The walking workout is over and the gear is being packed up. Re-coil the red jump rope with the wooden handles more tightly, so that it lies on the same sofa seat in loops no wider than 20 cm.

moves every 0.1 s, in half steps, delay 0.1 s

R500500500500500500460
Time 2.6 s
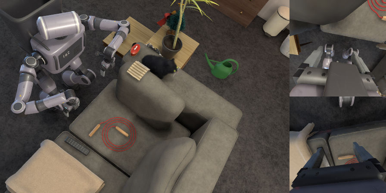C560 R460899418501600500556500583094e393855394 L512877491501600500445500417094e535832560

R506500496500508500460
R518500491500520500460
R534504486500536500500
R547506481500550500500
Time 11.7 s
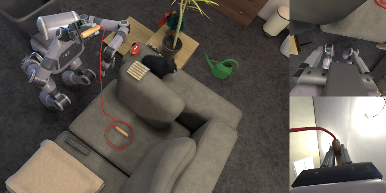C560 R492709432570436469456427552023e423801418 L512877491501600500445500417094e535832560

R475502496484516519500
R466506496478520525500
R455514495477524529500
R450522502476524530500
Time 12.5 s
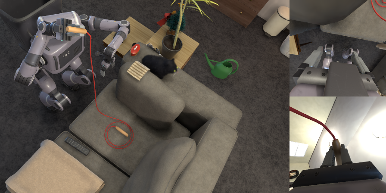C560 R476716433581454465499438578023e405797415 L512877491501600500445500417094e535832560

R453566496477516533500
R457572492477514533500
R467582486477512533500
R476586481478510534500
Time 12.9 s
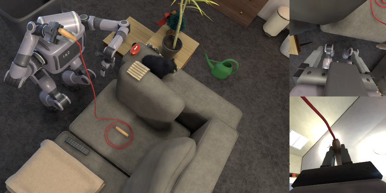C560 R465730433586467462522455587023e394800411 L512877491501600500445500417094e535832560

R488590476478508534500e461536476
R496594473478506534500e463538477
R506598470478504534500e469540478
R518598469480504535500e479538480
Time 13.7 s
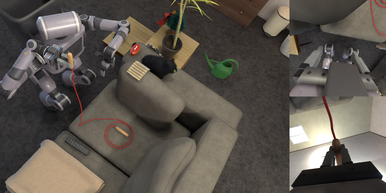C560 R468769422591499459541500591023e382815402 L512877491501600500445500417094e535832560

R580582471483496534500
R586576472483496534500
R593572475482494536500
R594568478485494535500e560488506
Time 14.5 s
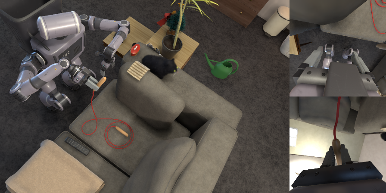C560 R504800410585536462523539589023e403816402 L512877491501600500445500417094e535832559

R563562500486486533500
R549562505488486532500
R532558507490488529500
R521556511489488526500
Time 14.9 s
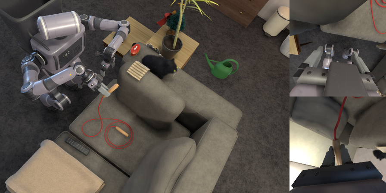C560 R518813410578553466503551586023e415815405 L512877491501600500445500417094e535832560

R511546510492488521500
R505534507495490515500
R502516505498496508500
R501506503
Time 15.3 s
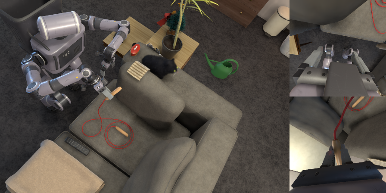C560 R521823411571563469488555583023e420816406 L512877491501600500445500417094e535832560

hold
hold
hold
R498510504497496505500
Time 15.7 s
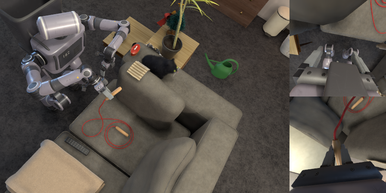C560 R521824412571564469487555583023e421816406 L512877491501600500445500417094e535832560

R497524505495492511500
R495544511493488519500
R491556513493484523500e506504501
R487566518491482527500
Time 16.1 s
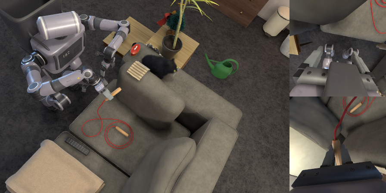C560 R521829413567568470479556580023e421817406 L512877491501600500445500417094e535832560

R480570517493480528500
R476576517494478530500
R473580513494478530500
R472582511493476528500
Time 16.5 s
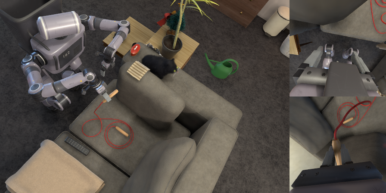C560 R517843417556579475457554572023e422820405 L512877491501600500445500417094e535832560

R474584507495474527500e498522490
R473582504495474527500
R473582504495474527500
R472584502496472525500
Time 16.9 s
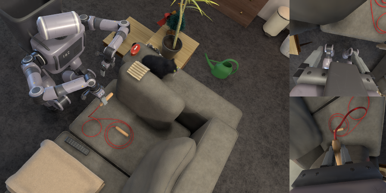C560 R512861418544588481434546560023e422825403 L512877491501600500445500417094e535832560

R474584498497472523500
R477584497497472523500
R481584497498470521500e504528496
R484582496497468519500e508528497
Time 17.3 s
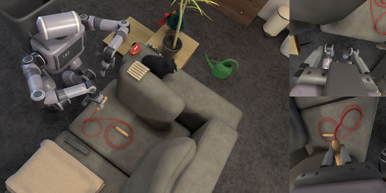C560 R507879418531594486416534544023e423832401 L512877491501600500445500417094e535832560

R487580495496468516500e506532496
R489578495497466514500e510534498
R492576494497466514500e509530500
R495574493498466513500e514532503
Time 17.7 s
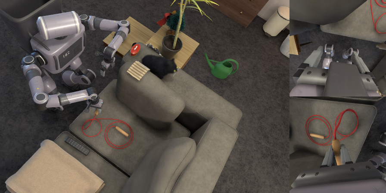C560 R504896418521597491405523522023e424839401 L512877491501600500445500417094e535832560

R497574492498464513500e512530504
R500570491498464513500
R502564492499462511500
R504562493499460511500
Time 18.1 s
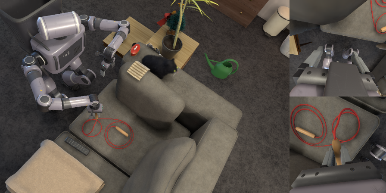C560 R503912416514599494401514496023e427845401 L512878491501600500445500417094e535833560

R505560491500460509500
R506556492500460509500
R506552492500458509500
R508546493498458508500
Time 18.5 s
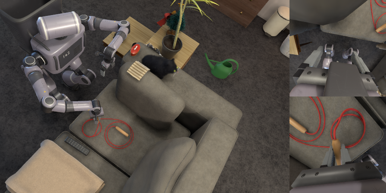C560 R504924414508600497406506468023e431852404 L512877491501600500445500417094e535833559

R507544490499456506500
R505540489502454505500e521518515
R505538491502452505500
R505534491500452504500
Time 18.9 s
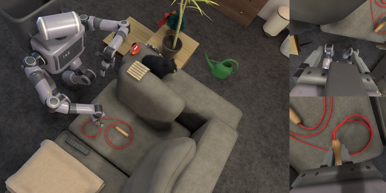C560 R505934412503600499420502440023e436857407 L512877491501600500445500417094e535833559

R501532489500452504500
R499526488501454503500
R497520492502460501500
R498512495500474500500
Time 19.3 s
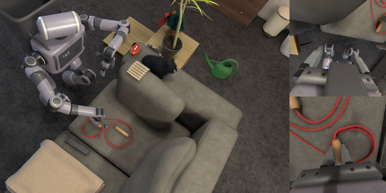C560 R506941410500600500445500417023e438861409 L512877491501600500445500417094e535832559

R497506496
hold
hold
R500502500500500500515
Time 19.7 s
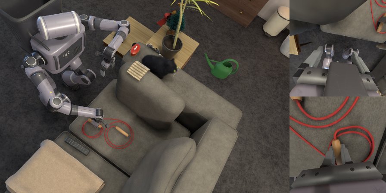C560 R505942409500600500455500411023e438862410 L512877491501600500445500417094e535832560

hold
R500502500
hold
R502496501
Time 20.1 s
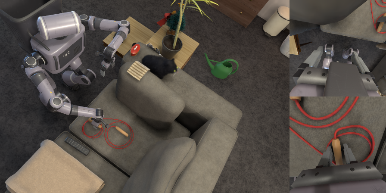C560 R505942409500600501455500411037e438863410 L512877491501600500445500417094e535832560

R506476501497500496500
R515452501495500493506
R536436500487504478500
R556438504480506463500e491458487
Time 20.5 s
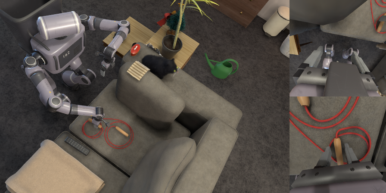C560 R507936409504600497454499411044e437860409 L512877491501600500445500417094e535832560

R565454504476506454500
R571468502473506451500
R572482500473506451500
R574486499473506451500
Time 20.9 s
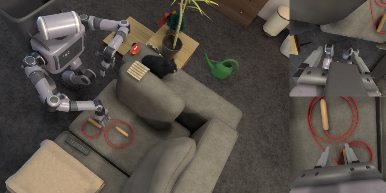C560 R521927409535591478450498414044e436854407 L512877491501600500445500417094e535832560

R581496494473506451500
R584502489474506453500
R573508485481504466500
R556510483488502478500
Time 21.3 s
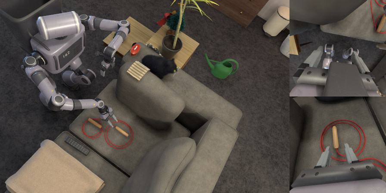C560 R538926408560570460445499416044e440859411 L512877491501600500445500417094e535832559

R530506484494502490500
hold
R501500498
hold
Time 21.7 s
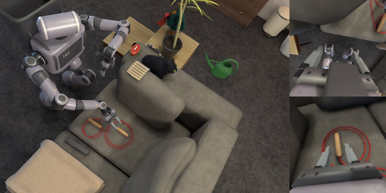C560 R543927405564564457444500417044e444863415 L512877491501600500445500417094e535832559

R501504498
R509516496
R516532495
R518552496500502500500
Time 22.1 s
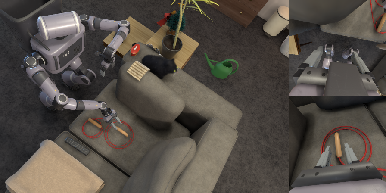C560 R544930405564564457444500417044e445864416 L512877491501600500445500417094e535832560

R516560495501502498500
R510554498
R504536497
R500518500
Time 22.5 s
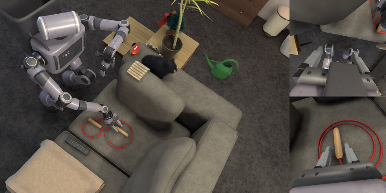C560 R547941404563564457444500417044e448872423 L512877491501600500445500417094e535832559

hold
hold
R500508500501500503460
R500508500501500503460
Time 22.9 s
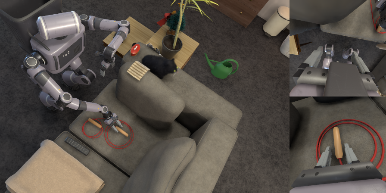C560 R547941404564564457444500417043e449873424 L512877491501600500445500417094e535832560

R500508500499500502460
hold
R498508499500500500477
hold
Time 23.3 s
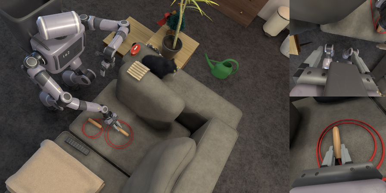C560 R547941404564564457444500417023e449873424 L512877491501600500445500417094e535832560

hold
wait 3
R496488498501502503500
R495464497e495468479
R496430496499502497500e492450467
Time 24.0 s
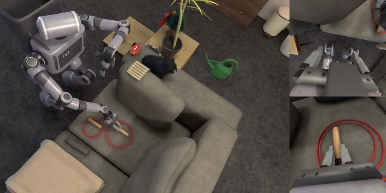C560 R547941404563564457444500417023e448873423 L512877491501600500445500417094e535832560

R492410494499504497500
R487402491500506496500
R483398489498508495500
R479400489497510492500
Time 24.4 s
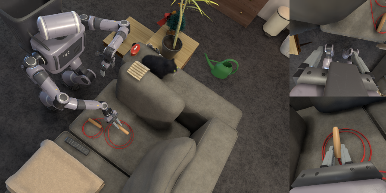C560 R545924403564563455441501419023e445861416 L512877491501600500445500417094e535832560

R477398488499514488500
R472400484498518486500
R471400483500520482500
R467400481502520479500
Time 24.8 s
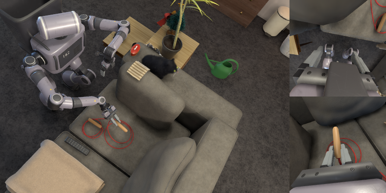C560 R540902400564557448434505425023e439851409 L512877491501600500445500417094e535832560

R465396480503522477500e464458477
R463398479505524473500
R462398478506526470500
R458398477510524467500
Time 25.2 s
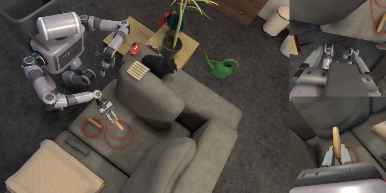C560 R532881397564547439425518436023e432844404 L512878491501600500445500417094e535833559

R456398476511522465500
R456398476514520464500
R456398476514518462500
R456398476515516461500e453478483
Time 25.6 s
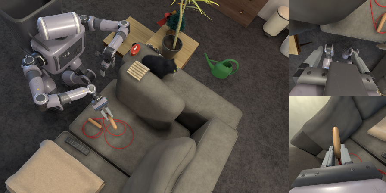C560 R523859392563536432424542451023e423839400 L512877491501600500445500417094e535833559

R456400476517512462500e452478485
R456398476517508462500e451484486
R454400475517506462500e452490489
R457398474517504462500e451488491
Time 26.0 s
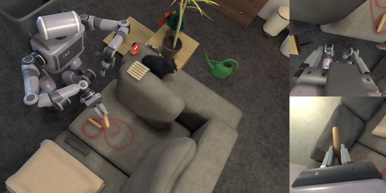C560 R513838387566526429435568464023e413835397 L512877491501600500445500417094e535832560

R456396476517502462500e452486494
R457396474515498461500
R459396475516496459500
R461394476517494457500
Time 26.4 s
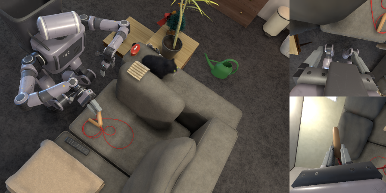C560 R504816382571515431457587474023e402833395 L512877491501600500445500417094e535833560

R463396477515492456500
R463394477515488454500
R464396477514486455500
R466394478514484455500e475496501
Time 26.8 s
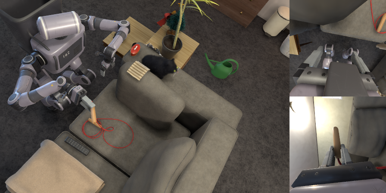C560 R495794377577498436489598483023e395833395 L512877491501600500445500417094e535832560

R469394482511482456500e481494502
R468392484508480457500e490494502
R471392483508480457500e497496501
R472392484507480459500
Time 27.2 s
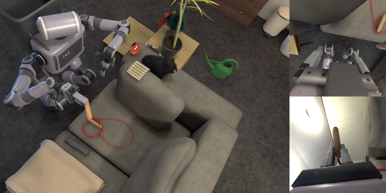C560 R488772373581477446522597491023e391832395 L512877491501600500445500417094e535833560

R475394487504480462500
R476394490502482465500
R478394491500482469500
R483394494501484471500
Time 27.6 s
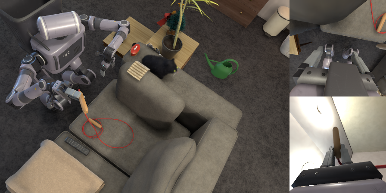C560 R482750370579456456548587499023e394829396 L512877491501600500445500417094e535832559

R485396495500486473500
R487402498500486478500
R489412499498490481500
R494428499498492486500
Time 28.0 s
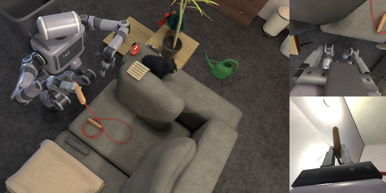C560 R479728369573442465564577506023e401821399 L512877491501600500445500417094e535832559

R498448499498494490500
R498472499
R498490499501500498500
hold
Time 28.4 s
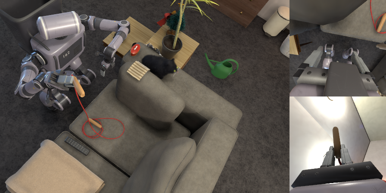C560 R478717369570436470569572508023e406813403 L512877491501600500445500417094e535832559

hold
hold
hold
R500498500 L500498500
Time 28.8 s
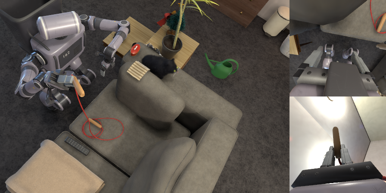C560 R478717369570436469569572509023e406813403 L512877491501600500445500417094e535832559

R500492500e494490499 L500492500e500492500
R499484502e494482499 L500484500e500484500
R499476502e496474500 L500476500e500474500
R500468500e500468500 L500470500e500468500
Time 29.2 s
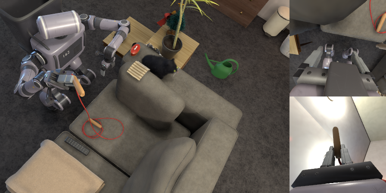C560 R478715369570436469569572509023e406811403 L512875491501600500445500417094e535831560

R500460500e500460500 L500460500e500460500
R500452500e504454502 L500452500e500456500
R500446500e504448504 L500446500e498452499
R500444500e504446506 L500446500e498450499
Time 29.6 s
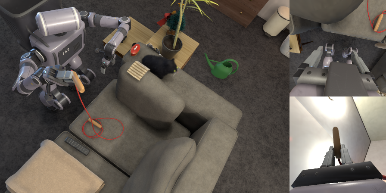C560 R478707369570436469569572509023e406803404 L512867491501600500445500417094e535823560

R500448500e503450504 L500450500e500452500
R500456500e500456500 L500456500e500456500
R502458501e500458500 L500456500e500456500
R500460500e498460499 L499460502e500458500
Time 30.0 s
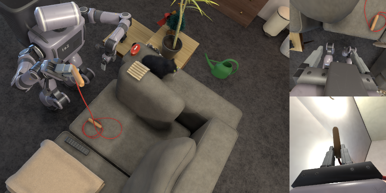C560 R478696369570436469569572509023e407792404 L512857491501600500445500417094e535813559

R500458500e500458500 L500460500e500458500
R500456500e500456500 L500458500e500458500
R500458500e500458500 L500456500e500456500
R500460500e500460500 L500458500e500458500
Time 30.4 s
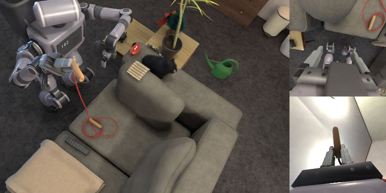C560 R478687369570436469569572509023e407783404 L512848491501600500445500417094e535804559

R500460500e500462500 L500460500e500460500
R500456500e502456501 L500458500e500458500
R500456500e500458500 L500458500e500458500
R500456500e500456500 L500456500e500456500
